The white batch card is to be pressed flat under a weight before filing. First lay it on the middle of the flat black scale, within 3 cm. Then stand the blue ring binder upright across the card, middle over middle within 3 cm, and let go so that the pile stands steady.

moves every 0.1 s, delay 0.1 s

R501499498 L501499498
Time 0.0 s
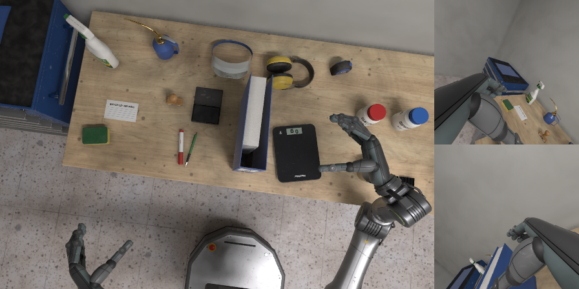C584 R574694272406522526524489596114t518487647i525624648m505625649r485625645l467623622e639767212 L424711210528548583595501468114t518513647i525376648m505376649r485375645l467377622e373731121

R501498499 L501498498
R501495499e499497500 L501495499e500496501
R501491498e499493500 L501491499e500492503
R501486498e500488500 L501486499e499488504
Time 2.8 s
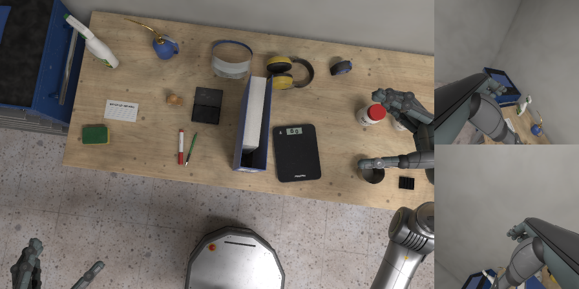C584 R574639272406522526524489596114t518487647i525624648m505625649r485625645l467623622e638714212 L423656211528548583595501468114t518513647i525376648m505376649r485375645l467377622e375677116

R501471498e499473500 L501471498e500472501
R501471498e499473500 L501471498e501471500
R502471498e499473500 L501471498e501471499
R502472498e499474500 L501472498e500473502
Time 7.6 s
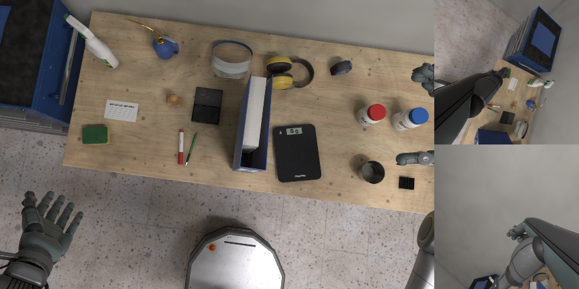C584 R574610272406522526524489596114t518487647i525624648m505625649r485625645l467623622e639683212 L424661249539537584554417512035t566377588i532329615m505318621r479328616l453356605e381634132

L502526524494491479500
L503527524495490479500
L503527523495490479500
L504528522495490478500
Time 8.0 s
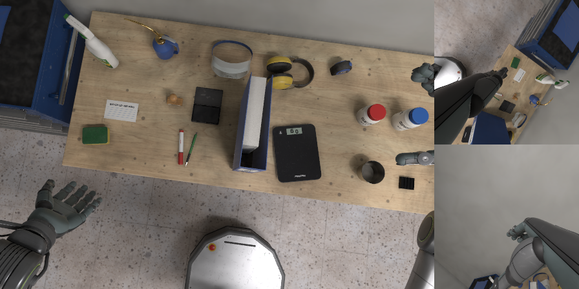C584 R574610272406522526524489596114t518487647i525624648m505625649r485625645l467623622e639683212 L424670258538533586529407523035t566377588i532329615m505318621r479328616l453356605e384631138

L503528521496490478500
L503529519496489478500
L502529518496489478500
L502529515497489479500
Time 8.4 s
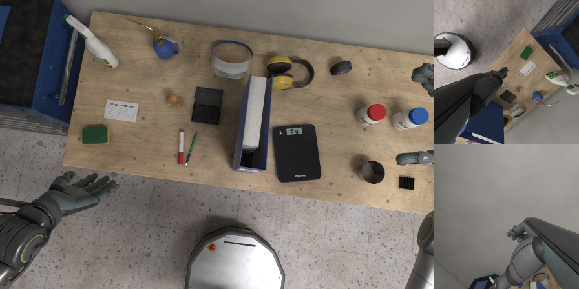C584 R574610272406522526524489596114t518487647i525624648m505625649r485625645l467623622e639683212 L425680266536528589501404530035t566377588i532329615m505318621r479328616l453356605e386630144

L502528514497488479500
L501528511497488479500
L500527510497488479500
L499527507498488479500
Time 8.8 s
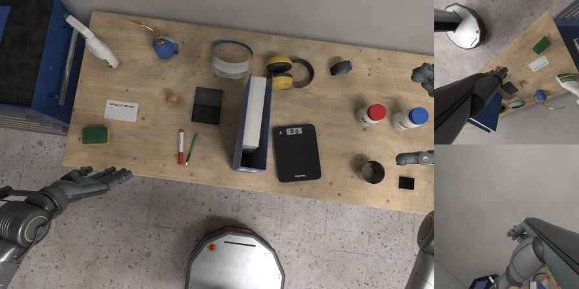C584 R574610272406522526524489596114t518487647i525624648m505625649r485625645l467623622e639683212 L425690271529523593474409531035t566377588i532329615m505318621r479328616l453356605e386631149

L498527506498487480500
L497526503498486480500
L497525501498486480500
L496523499498486481500
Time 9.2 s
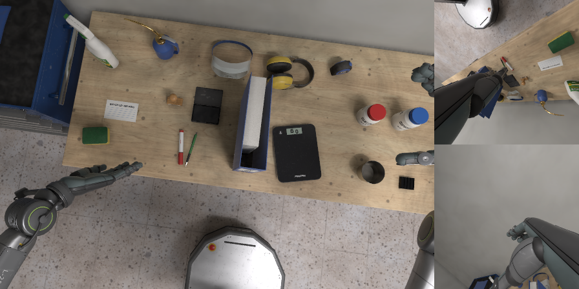C584 R574610272406522526524489596114t518487647i525624648m505625649r485625645l467623622e639683212 L424699275520520596448419527035t566377588i532329615m505318621r479328616l453356605e384635153

L495521498498486482500
L495519496498487483500
L494516495498488485500
L494514494498489487500
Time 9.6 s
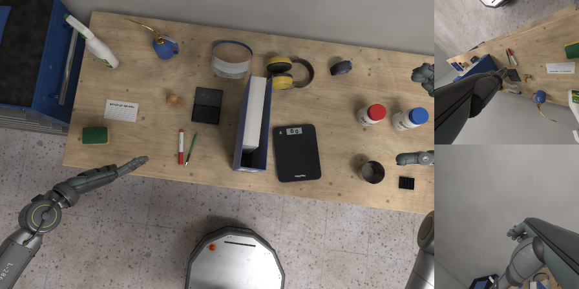C584 R574610272406522526524489596114t518487647i525624648m505625649r485625645l467623622e639683212 L422707276508519598429433519035t566377588i532329615m505318621r479328616l453356605e381640154

L494512493498489488500
L496508493499492491500
L497503494
L499500495500498498500
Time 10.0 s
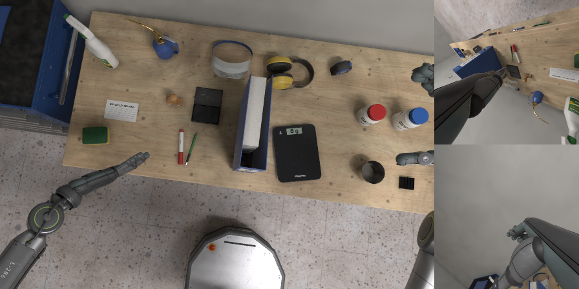C584 R574610272406522526524489596114t518487647i525624648m505625649r485625645l467623622e639683212 L420712275499520598419443511035t566377588i532329615m505318621r479328616l453356605e377646154

hold
hold
hold
hold
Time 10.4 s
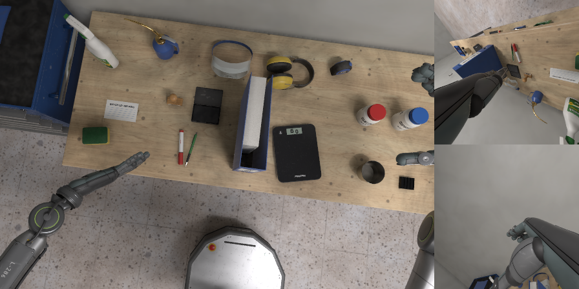C584 R574610272406522526524489596114t518487647i525624648m505625649r485625645l467623622e639683212 L420712275498520598418444510035t566377588i532329615m505318621r479328616l453356605e377646154

hold
L498501494499497496500
L496505494499493492500
L494509493498490489500
L493510492498489489500
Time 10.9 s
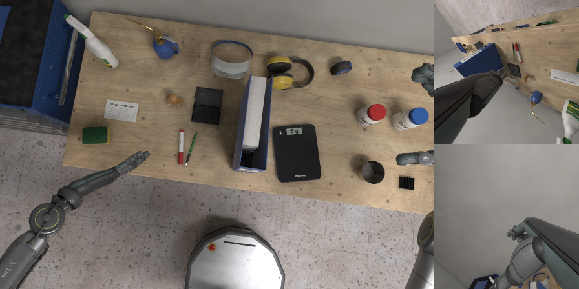C584 R574610272406522526524489596114t518487647i525624648m505625649r485625645l467623622e639683212 L419713275495522598415448507035t566377588i532329615m505318621r479328616l453356605e376648153

L493510492498489489500
L493510492498489488500
L493510492498488488500
L493510492497488488500
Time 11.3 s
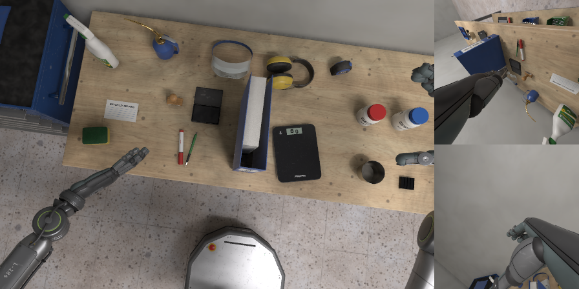C584 R574610272406522526524489596114t518487647i525624648m505625649r485625645l467623622e639683212 L416718274485525596408460497035t566377588i532329615m505318621r479328616l453356605e372654152

L493510491497488489500
L493509491497488489500
L493508491497490491500
L494507492497492492500
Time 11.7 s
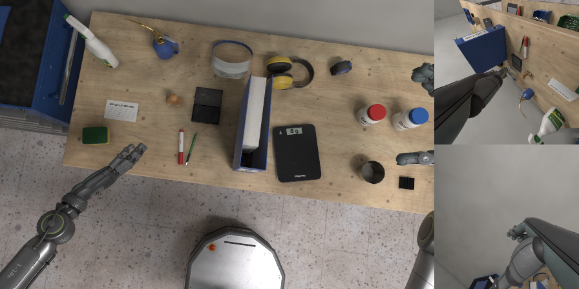C584 R574610272406522526524489596114t518487647i525624648m505625649r485625645l467623622e639683212 L413722272476531592405472484035t566377588i532329615m505318621r479328616l453356605e369660150

L495505493498493493500
L495504494498493493500e494516496
L495505494498492494500e489526495
L494509493496490491500e487538494
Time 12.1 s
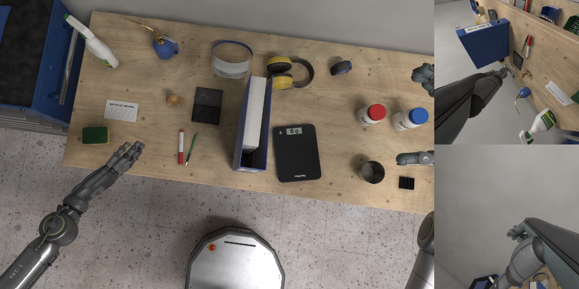C584 R574610272406522526524489596114t518487647i525624648m505625649r485625645l467623622e639683212 L411725271471536589405480477035t566377588i532329615m505318621r479328616l453356605e367665149

L493513492495487488500e487544494
L492516491493485486500
L491518492492483485500
L492519493491483485500
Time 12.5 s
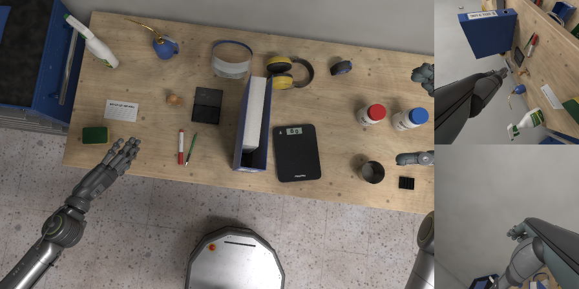C584 R574610272406522526524489596114t518487647i525624648m505625649r485625645l467623622e639683212 L408731269463546581407491463035t566377588i532329615m505318621r479328616l453356605e363678147

L493519495491483485500
L493520496490483485500
L493520498489484486500
L493520500488484486500
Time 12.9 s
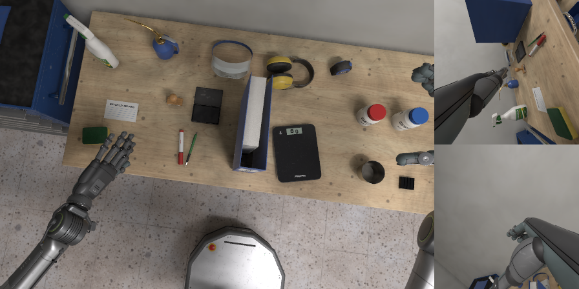C584 R574610272406522526524489596114t518487647i525624648m505625649r485625645l467623622e639683212 L405738268458561567416501446035t566377588i532329615m505318621r479328616l453356604e361693147

L494520502488484486500
L495520504487484486500
L496520505487484486500
L496519507486485487500
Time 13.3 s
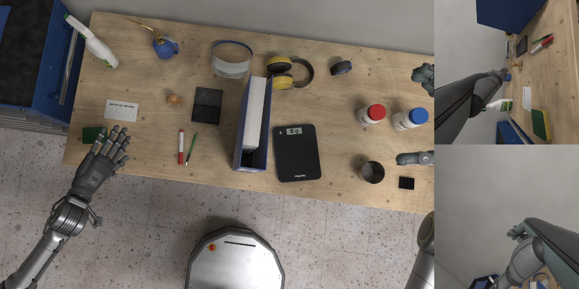C584 R574610272406522526524489596114t518487647i525624648m505625649r485625645l467623622e639683212 L403746269458576549428505431035t566377588i532329615m505318621r479328616l453356604e362708152

L496519508486485487500
L497519509485485488500
L497518509485485488500
L497518510484485488500
